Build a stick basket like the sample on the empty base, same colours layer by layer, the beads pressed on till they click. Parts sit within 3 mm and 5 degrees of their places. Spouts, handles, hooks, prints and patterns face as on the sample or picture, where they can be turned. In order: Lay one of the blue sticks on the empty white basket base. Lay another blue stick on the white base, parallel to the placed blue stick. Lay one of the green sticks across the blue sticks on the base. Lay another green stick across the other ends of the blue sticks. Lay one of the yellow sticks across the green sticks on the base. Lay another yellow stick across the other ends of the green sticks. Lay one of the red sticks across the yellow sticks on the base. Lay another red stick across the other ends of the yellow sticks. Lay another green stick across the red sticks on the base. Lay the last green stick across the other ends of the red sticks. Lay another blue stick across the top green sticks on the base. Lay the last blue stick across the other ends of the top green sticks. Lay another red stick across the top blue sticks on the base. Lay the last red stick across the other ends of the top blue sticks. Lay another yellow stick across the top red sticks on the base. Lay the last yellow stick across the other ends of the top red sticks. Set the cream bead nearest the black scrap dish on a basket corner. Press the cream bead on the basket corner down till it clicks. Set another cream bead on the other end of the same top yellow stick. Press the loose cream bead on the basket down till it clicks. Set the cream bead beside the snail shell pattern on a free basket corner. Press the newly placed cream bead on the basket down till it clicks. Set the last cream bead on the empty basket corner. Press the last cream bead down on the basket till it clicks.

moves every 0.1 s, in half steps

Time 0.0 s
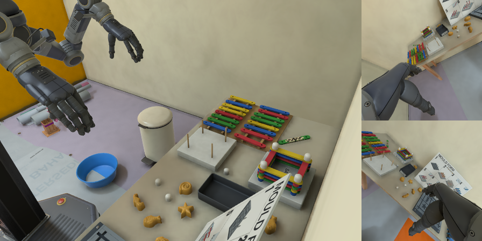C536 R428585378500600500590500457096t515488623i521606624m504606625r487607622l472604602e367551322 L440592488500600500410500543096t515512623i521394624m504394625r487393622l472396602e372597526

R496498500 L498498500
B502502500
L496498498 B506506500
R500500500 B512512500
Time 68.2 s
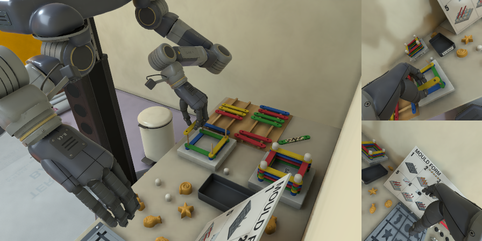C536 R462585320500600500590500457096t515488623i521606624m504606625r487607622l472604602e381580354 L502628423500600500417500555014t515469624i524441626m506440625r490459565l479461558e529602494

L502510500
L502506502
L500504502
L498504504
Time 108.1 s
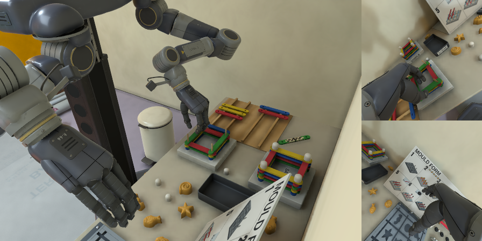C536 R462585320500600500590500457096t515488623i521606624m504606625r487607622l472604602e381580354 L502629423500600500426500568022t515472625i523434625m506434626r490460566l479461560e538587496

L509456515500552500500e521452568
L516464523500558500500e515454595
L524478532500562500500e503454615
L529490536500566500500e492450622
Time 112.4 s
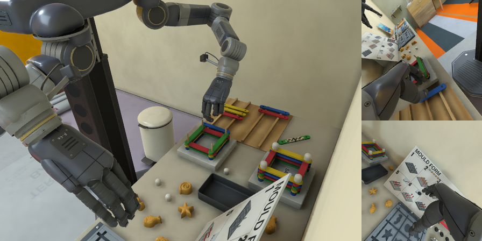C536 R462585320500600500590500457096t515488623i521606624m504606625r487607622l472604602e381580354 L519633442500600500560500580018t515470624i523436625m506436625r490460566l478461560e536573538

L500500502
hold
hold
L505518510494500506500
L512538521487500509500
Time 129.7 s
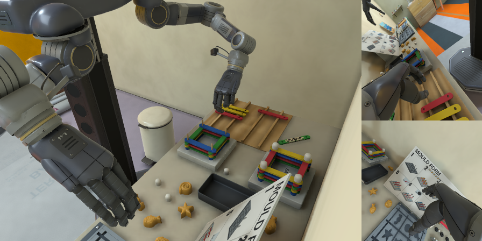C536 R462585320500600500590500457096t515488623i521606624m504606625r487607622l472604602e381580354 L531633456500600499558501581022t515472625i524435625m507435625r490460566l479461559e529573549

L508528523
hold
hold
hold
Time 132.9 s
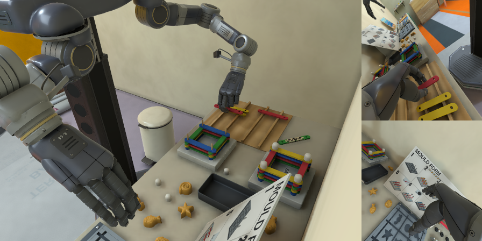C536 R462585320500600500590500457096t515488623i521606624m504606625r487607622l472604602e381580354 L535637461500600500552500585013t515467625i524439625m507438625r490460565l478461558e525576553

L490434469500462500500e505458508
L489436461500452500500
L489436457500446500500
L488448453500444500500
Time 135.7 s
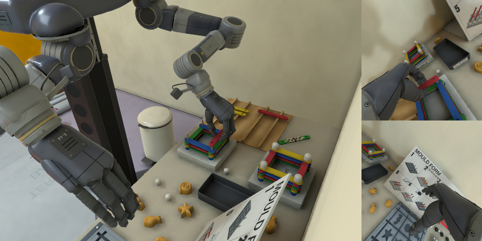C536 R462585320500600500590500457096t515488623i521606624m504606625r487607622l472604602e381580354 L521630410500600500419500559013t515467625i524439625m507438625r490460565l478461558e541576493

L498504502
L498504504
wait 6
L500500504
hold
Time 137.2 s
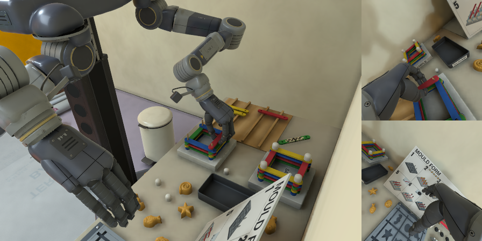C536 R462585320500600500590500457096t515488623i521606624m504606625r487607622l472604602e381580354 L521633410500600500419500559013t515467625i524439625m507438625r490460565l478461558e541577493

L500514502
L500508504
L500502504
hold
hold
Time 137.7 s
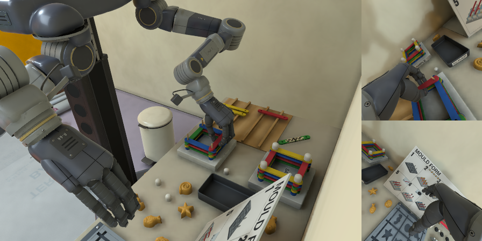C536 R462585320500600500590500457096t515488623i521606624m504606625r487607622l472604602e381580354 L521635410500600500419500559013t515467625i524439625m507438625r490460565l478461558e541578493

Lt500498500r500500499
Lt500499500i500501500r500500499
Lt500501500i500499500m500499500r500500501
Lt500502500i500498500m500497500r500500501
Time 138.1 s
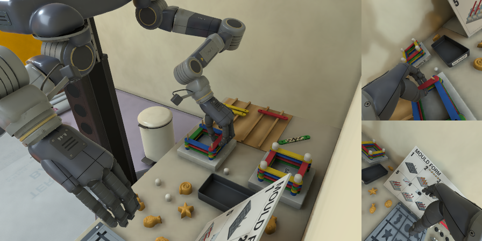C536 R462585320500600500590500457096t515488623i521606624m504606625r487607622l472604602e381580354 L521635410500600500419500559015t515468625i524438625m507438625r490460565l478461558e541578493

Lt500503500i500496500m500496500
Lt500504500i500497500m500498500
Lt500502499i500499500l500500501
hold
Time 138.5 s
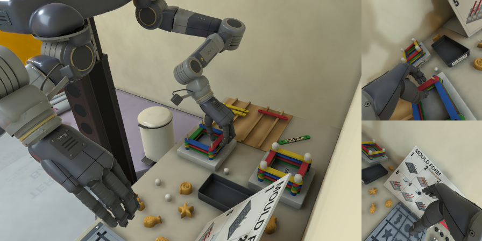C536 R462585320500600500590500457096t515488623i521606624m504606625r487607622l472604602e381580354 L521635410500600500419500559021t515471625i524435625m507435625r490460565l478461559e541578493

L500496502
L500484502
L500468502500502500500r500500501l501500500
L504450506
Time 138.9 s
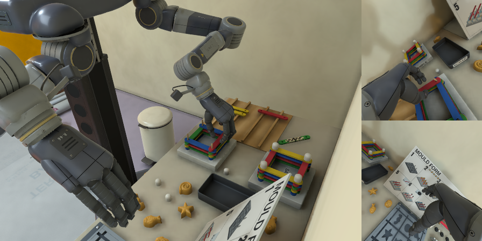C536 R462585320500600500590500457096t515488623i521606624m504606625r487607622l472604602e381580354 L521630410500600500419500559020t515471624i524436625m507435625r490460566l479461559e541577493

L509440513500506500500
L528452530500518500500e512468555
L545472546500530500500e511468593
L556490555500540500500
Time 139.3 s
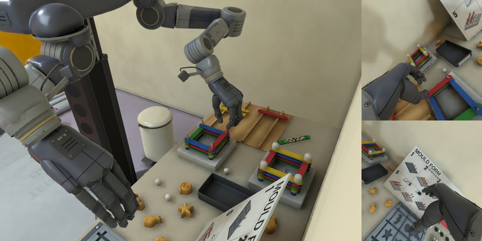C536 R462585320500600500590500457096t515488623i521606624m504606625r487607622l472604602e381580354 L529622417500600500430500572020t515471624i524436625m507435625r490460566l479461559e544570505

L558500557500550500500
L556502557502556502500
L556502555502560500500e477472592
L552502550500558500500e478466575
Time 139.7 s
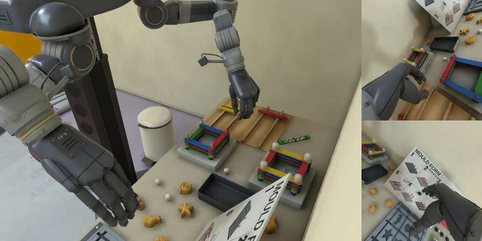C536 R462585320500600500590500457096t515488623i521606624m504606625r487607622l472604602e381580354 L542622429500600501466499594020t515471624i524436625m507435625r490460566l479461559e541566529

L549502546498554500500e482478551
L549504544498554500500
L549510546500556500500
L546516548500558500500
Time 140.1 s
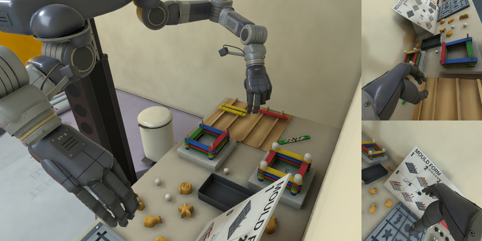C536 R462585320500600500590500457096t515488623i521606624m504606625r487607622l472604602e382581354 L553624438500600501506499600020t515471624i524436625m507435625r490460566l479461559e537567538

L548522548498560500500
L550524550500560500500e504530476
L552526550500554500500e510514469
L552528550500546498500
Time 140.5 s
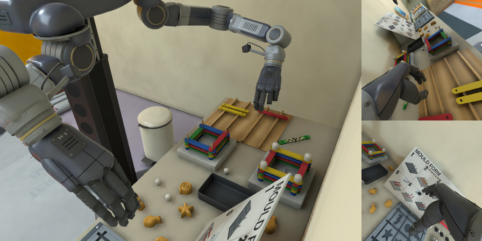C536 R462585320500600500590500457096t515488623i521606624m504606625r487607622l472604602e381580354 L565630449499600500546500589020t515471624i524436625m507435625r490460566l479461559e537574534

L552528550500536498500
L552528550500526500500
L547536546500514500500
L537542537e504508480
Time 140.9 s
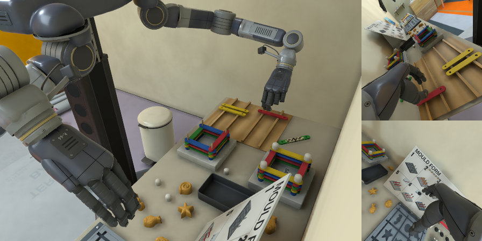C536 R462585320500600500590500457096t515488623i521606624m504606625r487607622l472604602e381580354 L575636457499600499559501581020t515471624i524436625m507435625r490460566l479461559e539577528

L522542524e503508484
L511538511
L502530504
L500520502
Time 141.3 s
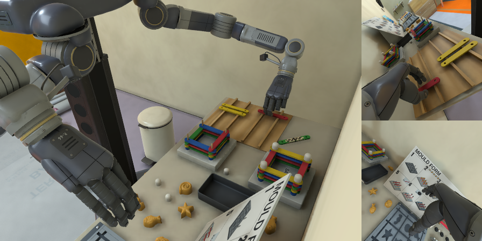C536 R462585320500600500590500457096t515488623i521606624m504606625r487607622l472604602e381580354 L578645460499600500560500580020t515471624i524436625m507435625r490460566l479461559e539579526

L500514502
L498510502
hold
hold
Lt500499500i500502500m500501500
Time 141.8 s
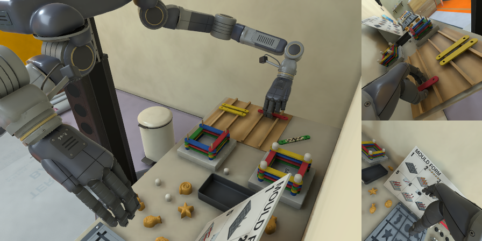C536 R462585320500600500590500457096t515488623i521606624m504606625r487607622l472604602e381580354 L578647461500600500559500580020t515471624i524436625m507435625r490460566l479461559e538580525

Lt500496500i500505500m500505500
hold
Lt500496500i500505500m500505500
Lt500501500i499502500
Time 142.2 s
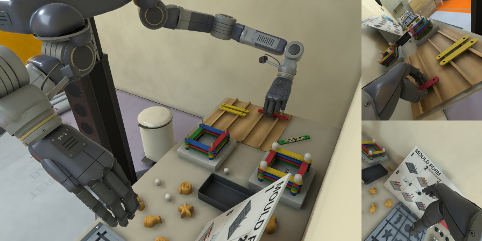C536 R462585320500600500590500457096t515488623i521606624m504606625r487607622l472604602e381580354 L578647461500600500559500580013t515469624i524440626m507440626r490460566l479461559e538580525

Lt501500500m499500500r500500499
Li499500499l500500499
L498486500t500498500r500499498
L494464500t500497500i500501500m500501500
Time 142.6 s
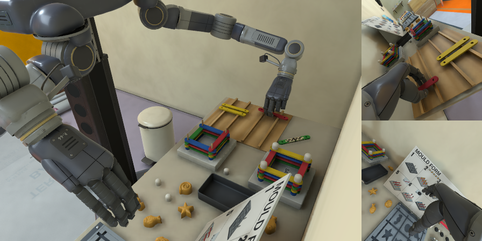C536 R462585320500600500590500457096t515488623i521606624m504606625r487607622l472604602e381580354 L578646460500600500559500580014t515469624i523440625m506440625r490460565l479461559e538580526

L477446490500492500500
L454438478500482500500e488478547
L436442469500472498500t500498499e481478559
L425452464500462500500e477482558
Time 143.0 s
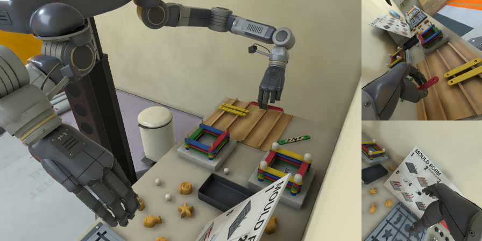C536 R462585320500600500590500457096t515488623i521606624m504606625r487607622l472604602e381580354 L567632455501600501546499589014t515469625i524440626m506440626r490459564l479461558e536576535

L421456462500452500500
L419456460500444500500
L423460462498442502500
L427464464498444502500e496448520
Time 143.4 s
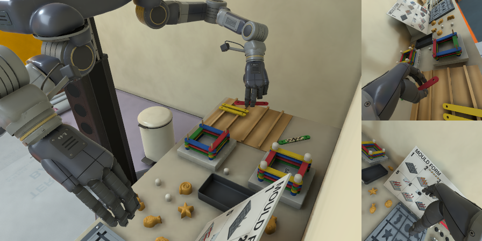C536 R462585320500600500590500457096t515488623i521606624m504606625r487607622l472604602e381580354 L551623447501600501506499600014t515469624i524440626m506440626r490459564l479461558e532570546

L430470466500446502500
L430478468500448502500e513458487
Re502502498 L432486467498450502500e518486473
L432492467498450500500e526504454
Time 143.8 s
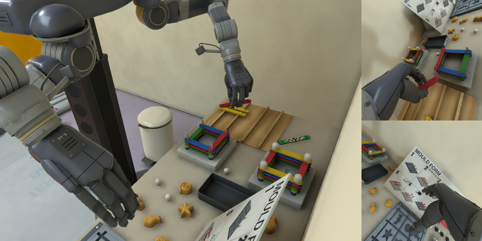C536 R462585320500600500590500457096t515488623i521606624m504606625r487607622l472604602e382581354 L538620440500600501473499596014t515469624i524440626m506440626r490459564l479461558e535560543

L429496464498448500500e535514433
L427498462498446500500e542526405
L421498458500446500500
L417498455500448500500
